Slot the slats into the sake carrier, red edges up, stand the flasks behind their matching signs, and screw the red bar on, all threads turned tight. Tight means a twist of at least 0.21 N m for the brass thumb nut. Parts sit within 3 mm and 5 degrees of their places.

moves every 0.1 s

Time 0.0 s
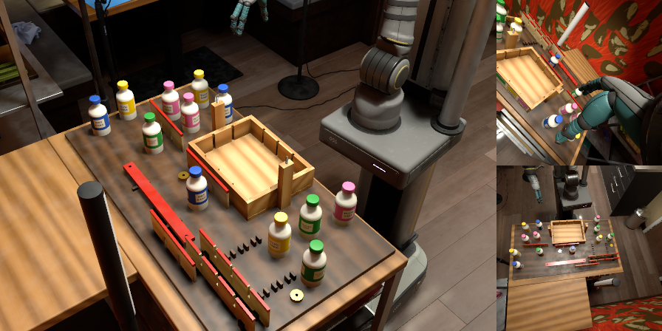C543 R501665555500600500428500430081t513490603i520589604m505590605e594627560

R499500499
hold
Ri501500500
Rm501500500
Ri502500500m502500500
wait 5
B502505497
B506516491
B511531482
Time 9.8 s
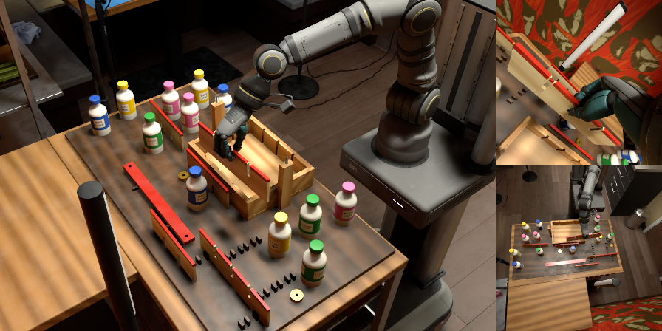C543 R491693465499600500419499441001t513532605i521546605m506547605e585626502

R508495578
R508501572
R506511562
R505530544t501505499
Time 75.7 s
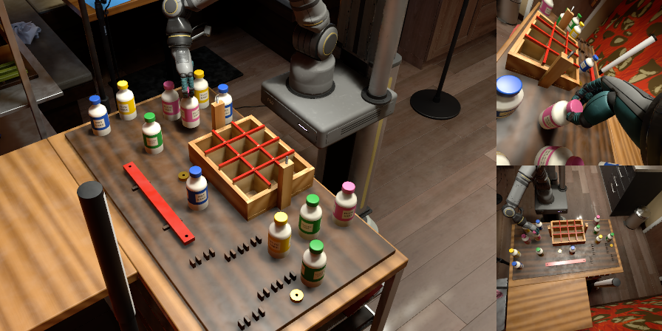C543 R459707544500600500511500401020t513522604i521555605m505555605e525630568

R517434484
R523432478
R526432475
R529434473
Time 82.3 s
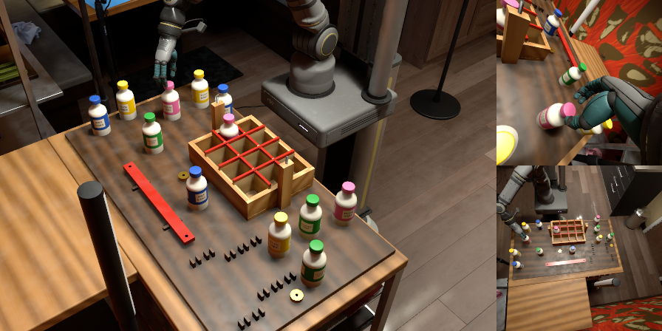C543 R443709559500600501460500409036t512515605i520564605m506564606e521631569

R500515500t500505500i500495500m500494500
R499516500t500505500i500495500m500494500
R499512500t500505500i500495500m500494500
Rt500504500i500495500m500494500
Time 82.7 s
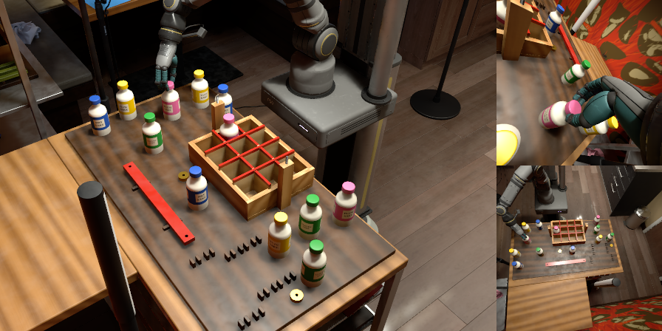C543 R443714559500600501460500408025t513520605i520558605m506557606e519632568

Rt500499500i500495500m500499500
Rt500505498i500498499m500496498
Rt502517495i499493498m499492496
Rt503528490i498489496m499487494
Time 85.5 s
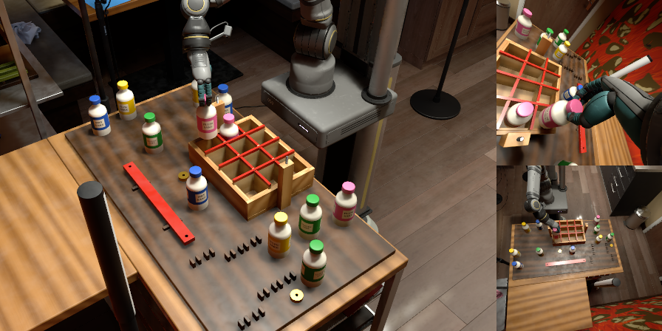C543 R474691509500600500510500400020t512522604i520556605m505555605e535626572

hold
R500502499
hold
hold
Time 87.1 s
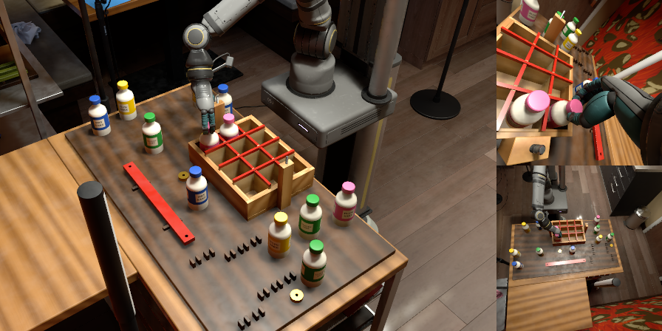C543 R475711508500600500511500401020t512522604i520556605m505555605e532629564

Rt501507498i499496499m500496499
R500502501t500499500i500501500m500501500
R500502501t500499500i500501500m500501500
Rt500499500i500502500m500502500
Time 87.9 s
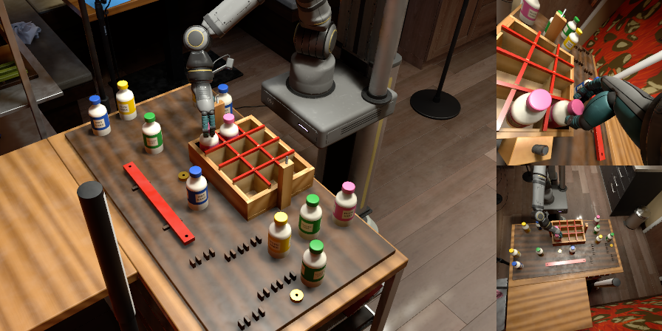C543 R475712508500600500511500401035t512515604i520563605m505563606e532629564

Rm501502500
hold
R499498500
R499490501
R498482501
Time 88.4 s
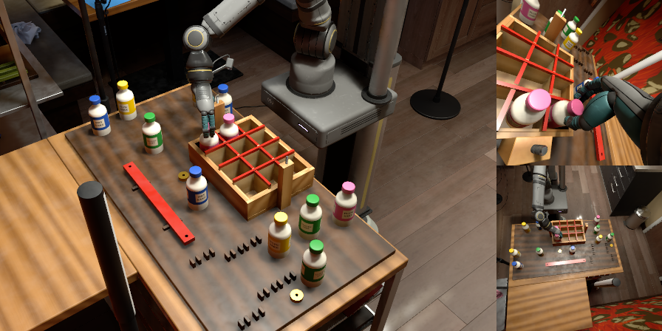C543 R475712508500600500511500401037t513515604i520564605m506564606e532629564

R488479505
R475481509
R457489515
R443496519
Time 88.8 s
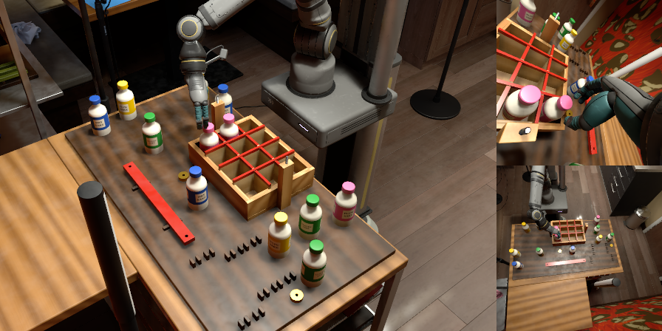C543 R469706510500600500511500401037t513515604i520564605m506564606e530629563

R433501523
R430504525
R431505525e449536483
R436506523
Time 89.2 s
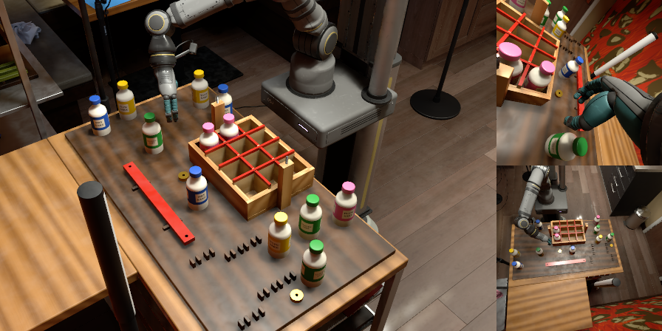C543 R449706517500600500511500401037t513515604i520564605m506564606e517637557

R449508519500499500500
R465509513
R480507508
hold
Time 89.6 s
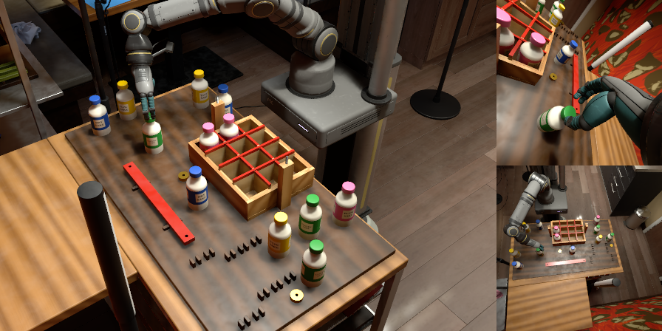C543 R436709522500600500512500401037t513515604i520564605m506564606e506646556

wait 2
R500500500
hold
R500501500
R500505500
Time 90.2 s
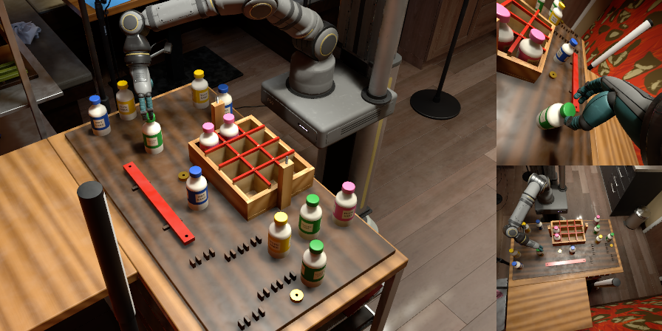C543 R435709522500600500511500401037t513515604i520564605m506564606e505647556

R500510500t500503500i500497500m500497500
R500515500t500505500i500495500m500494500
R499516501t500505500
R499512501t500504500i500495500m500494500
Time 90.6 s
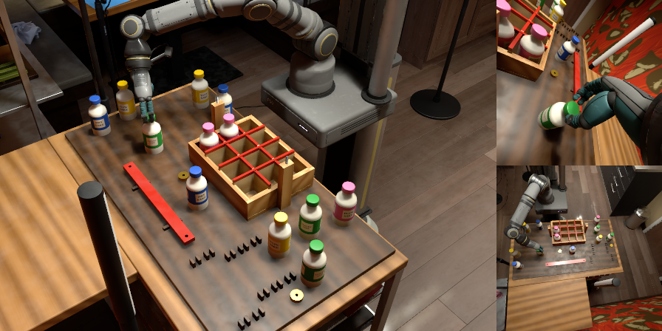C543 R435713522500600500511500401028t513518604i520560605m506559606e504648555

Rt500504500i500495500m500494500
Ri500495500m500494500
R500501500t500504500i499498500m500497499
Rt501515496i499494498m499493497
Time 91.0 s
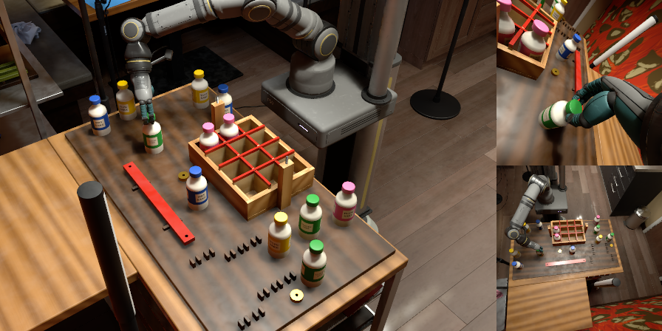C543 R435714522500600500511500401024t513520605i520556606m506555606e504648555

Rt503526491i498489496m499489494
Rt503528489i498487496m499487494
Rt503529489i498485495m500486494
Rt503528489
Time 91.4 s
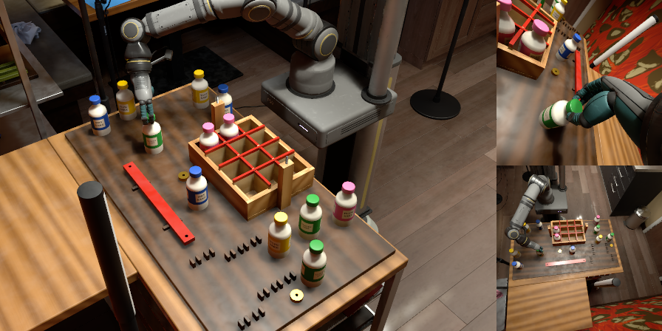C543 R435714522500600500511500401020t513522604i520556605m505555605e504648555

hold
R500499500
R500493500
R500485500
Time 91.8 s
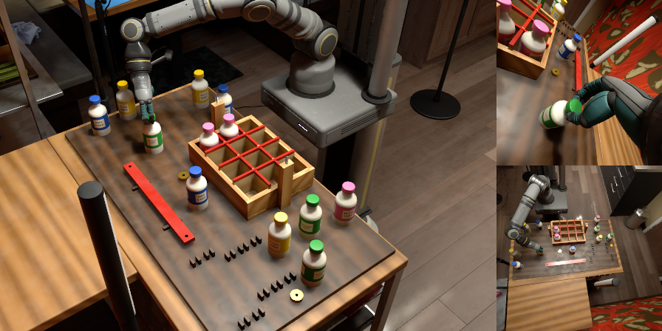C543 R435714522500600500511500401020t513522604i520556605m506555605e504648555

R501472499
R505462497
R516456490
R529455481
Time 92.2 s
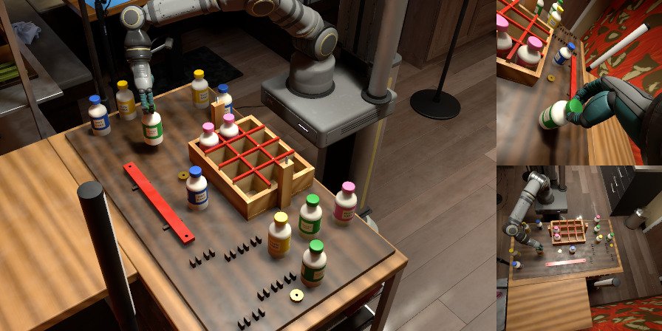C543 R437704520500600500511500401020t513522604i520556605m506555605e506645556

R540456474e539472500
R547457469
R550457467
R552457466
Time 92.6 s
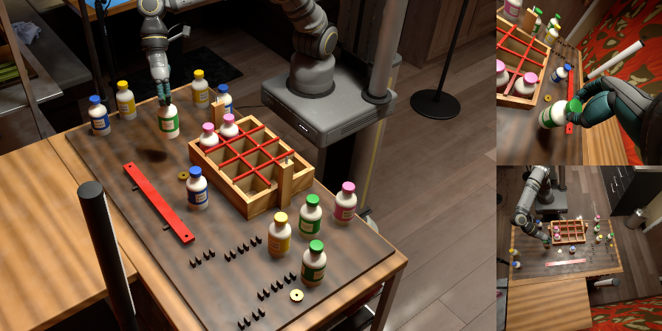C543 R451691511500600500511500401020t513522604i520556605m506555605e518637557

R553460465
R555465464
R557478463
R559491461
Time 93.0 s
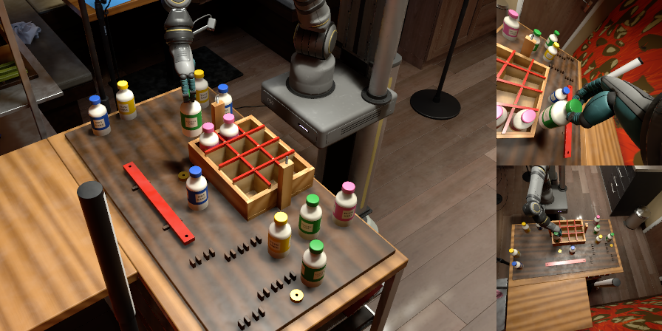C543 R465682502500600500511500401020t513522604i520556605m506555605e530630561

R559506461
R558517461
R554522464
R549524468
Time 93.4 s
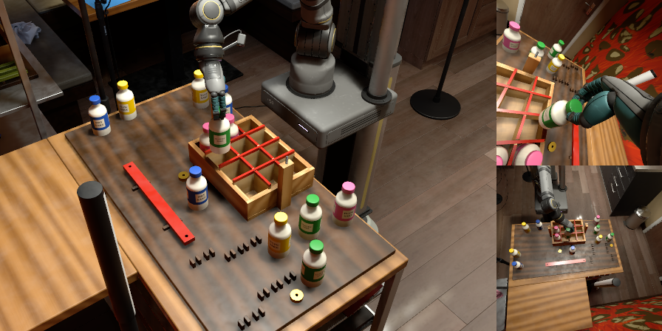C543 R485686489500600500511500401020t513522604i520556605m506555605e536628565

R537522476
R524520485
R512514492
hold
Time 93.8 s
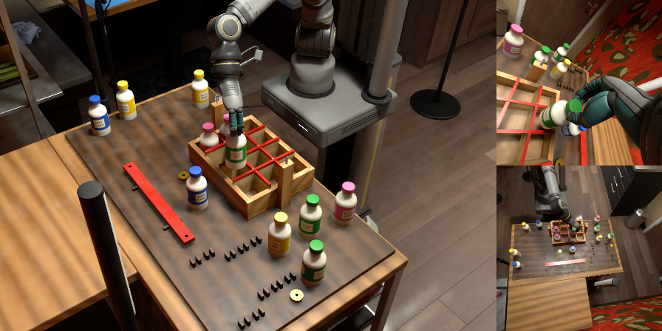C543 R493692484500600500511500401020t513522604i520556605m506555605e538627565

hold
hold
hold
R499499501500501500500
hold
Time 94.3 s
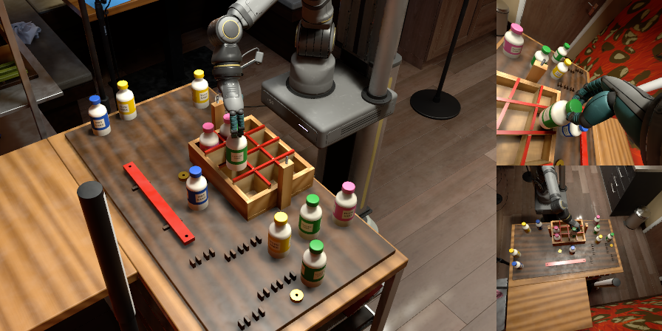C543 R493692483500600500511500401020t513522604i520556605m506555605e538627565

R499501501
R500503501
R500510501
R500519501
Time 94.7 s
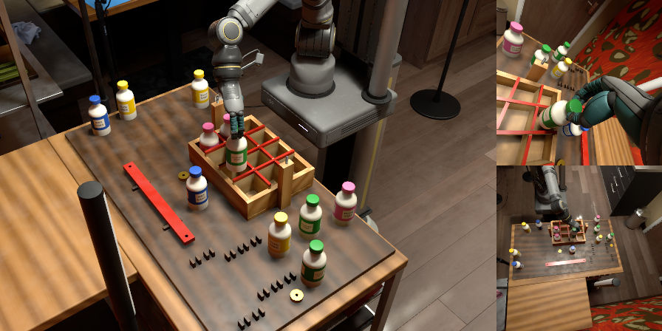C543 R493693483500600500511500401020t513522604i520556605m506555605e538627565

R500528501
R499534500e499504487
R499535501e499505486
R499533500
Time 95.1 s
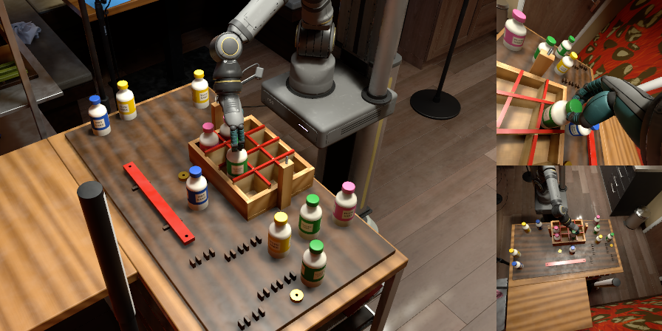C543 R493704483500600500511500401020t513522604i520556605m506555605e538628562

R499527501
R499520501
R500514501
R499508501
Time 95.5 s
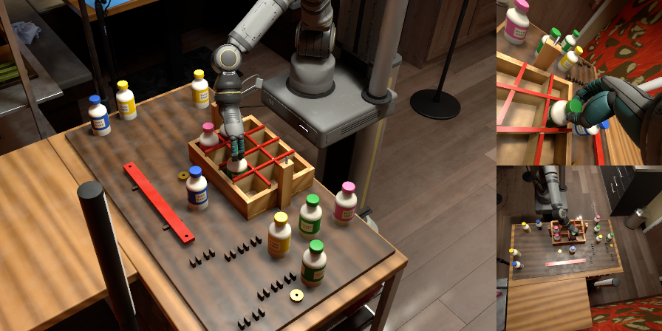C543 R493711483500600500511500401020t513522604i520556605m506555605e537630559

R499506500t502515496i499492498m499493498
Rt500501500i500499500m500499500
R500502500t500499500i500501500m500501500
Rt500499500i500502500m500502500
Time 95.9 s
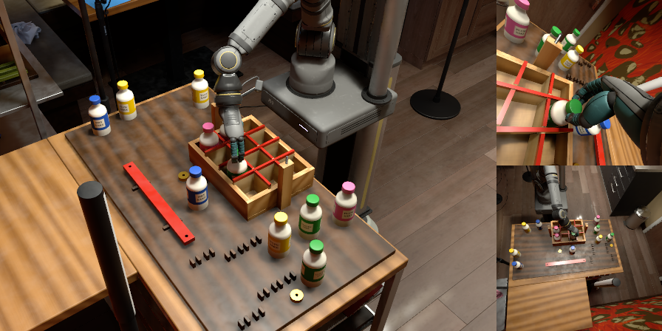C543 R493711483500600500511500401024t513520605i521557605m506556606e537630558

Rt500499500i500502500m500502500
Rt500498500i500503500m500503500
Rt500494500i500506500m500507500
Ri499505500
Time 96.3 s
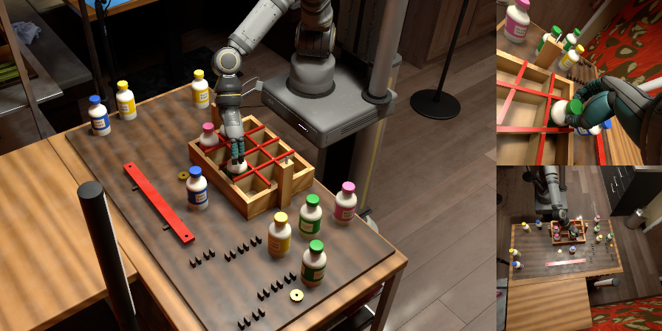C543 R493712483500600500511500401033t513516605i521562605m506561606e537630558

Rt500497500
hold
Rt500501500
R499495501
R499487501
R495481498500501500500
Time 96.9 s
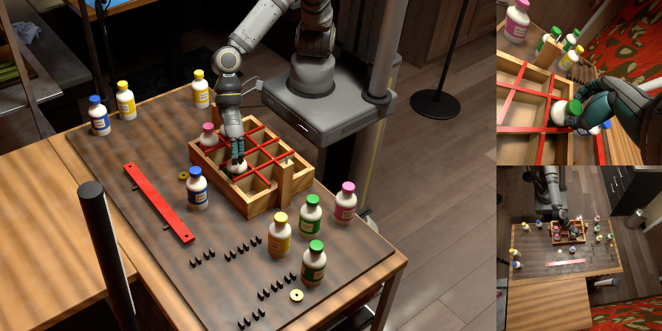C543 R493711483500600500511500401036t513515605i520564605m506564606e537630559

R487480494500504500500
R473485487500508500500
R458493480500513500500
R449500474500516500500
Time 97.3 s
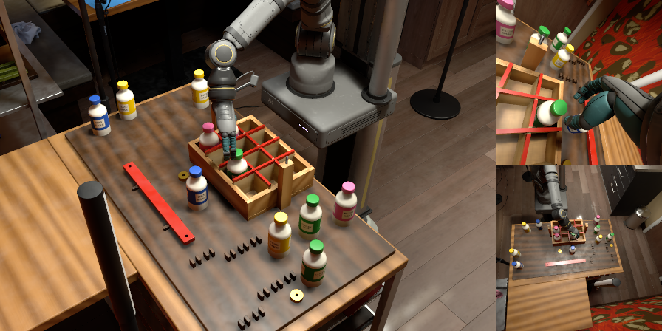C543 R487706480500600500504500400036t513515605i520564605m506564606e536631556

R445504472499517500500
R451507475499515501500
R463509482499512501500
R477509489
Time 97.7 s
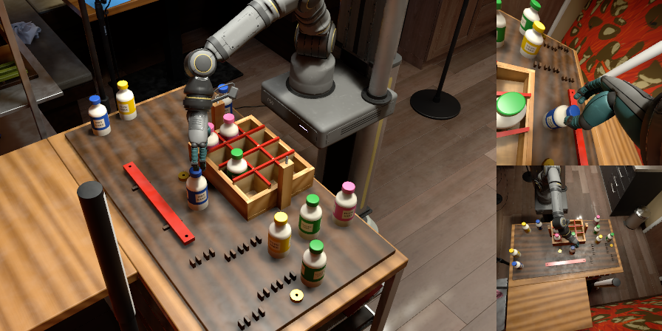C543 R472708473500600500488500401036t513515605i520564605m506564606e530638546

R488506494
Re500505494
hold
hold
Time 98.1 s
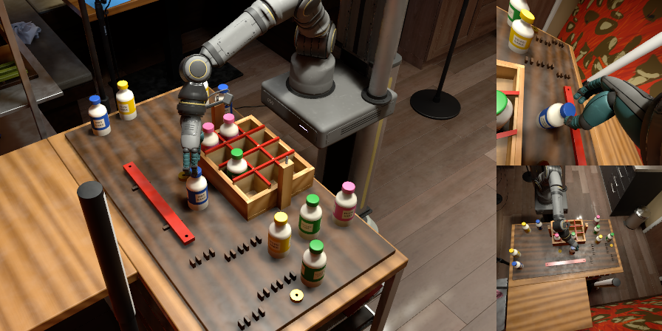C543 R469709471500600500485500401036t513515605i520564605m506564606e529640544

hold
hold
hold
R500505501
R500510501t500503500i500497500m500496500
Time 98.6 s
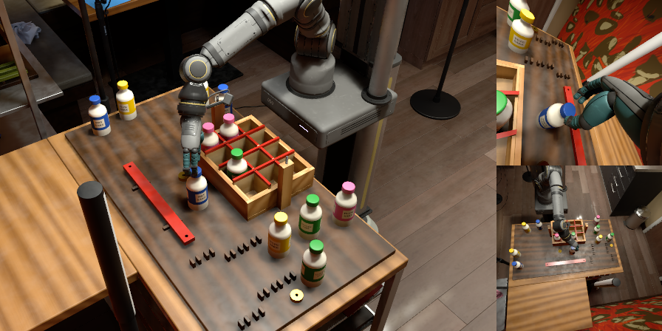C543 R469710471499600500485500401036t513515605i520564605m506564606e530640544

R499515501t500505500i500495500m500494500
R499516501t500505500i500495500
R499512501t500505500i500495500m500494500
Rt500504500i500495500m500494500
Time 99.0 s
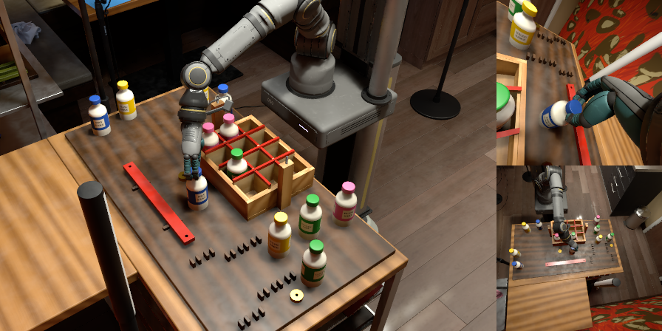C543 R469714471499600500485500401025t513520605i520558605m506557606e529641543

Rt500499500i500495500m500494500
Rt500506498i500497499m500497498
Rt501518495i499493498m499493497
Rt503529489i498489496m499489494
Rt503530488i498487495m499487494
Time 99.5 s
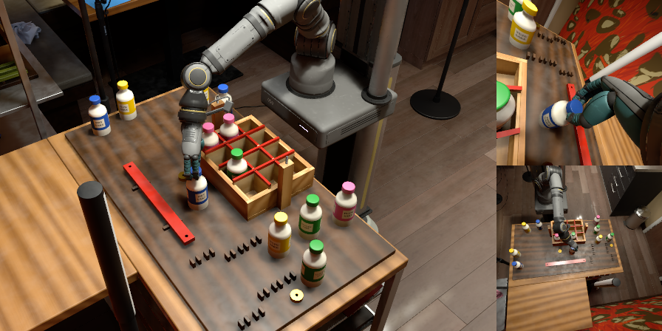C543 R469714471499600500485500401021t513522604i520556605m505555605e529641543

Ri498486495m500486494
Rt503528489
hold
R500499500
R500493500
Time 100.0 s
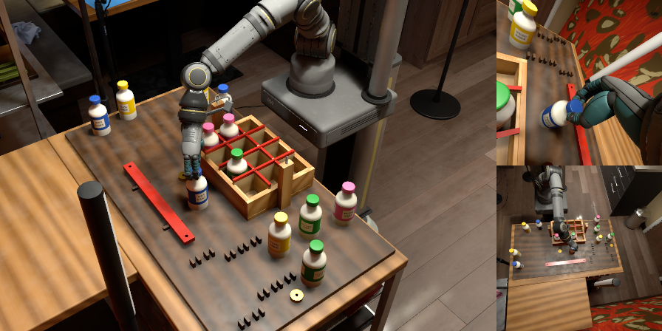C543 R469714471499600500485500401021t513522604i520556605m506555605e529641543

R500484500
R502470500
R506459501500499499500
R518450501500496499500
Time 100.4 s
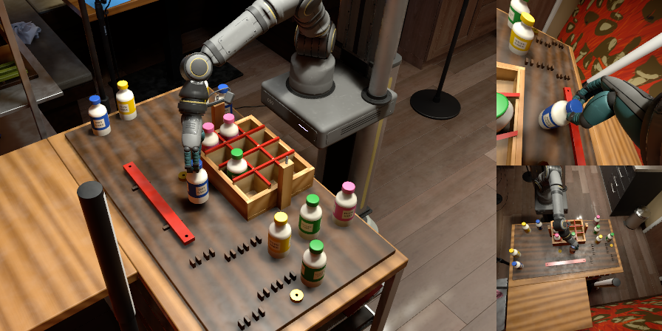C543 R470708471500600500485500401021t513522604i520556605m506555605e530640544

R531446501500493499500
R542444501500490500500
R549446501500489500500
R552453501500488500500
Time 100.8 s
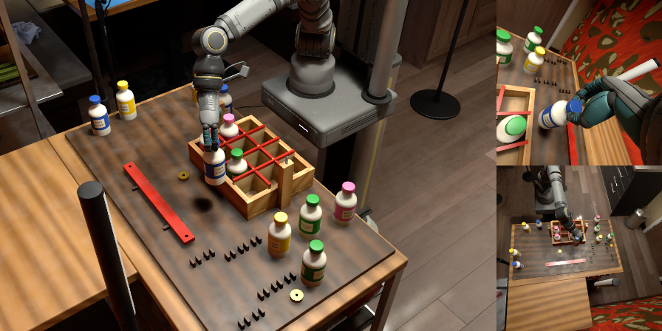C543 R481692471500600500494500400021t513522604i520556605m506555605e535634551

R553465501500488500500
R552487501500488499500
R547507501500489499500
R535521501501491499500
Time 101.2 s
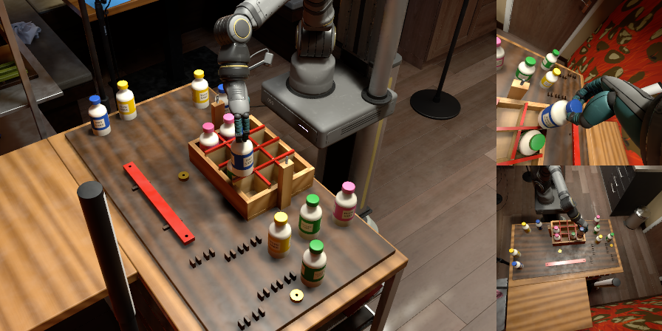C543 R496685471500600500506500400021t513522604i520556605m506555605e540630558

R522526501
R510520501
R504512501500499500500e504500497
hold
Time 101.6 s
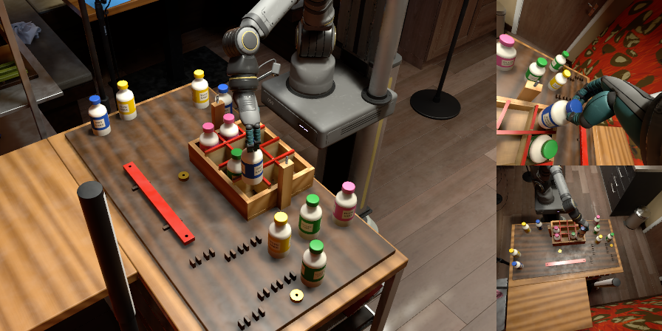C543 R502692471500600500511500401021t513522604i520556605m506555605e541629559

hold
hold
hold
hold
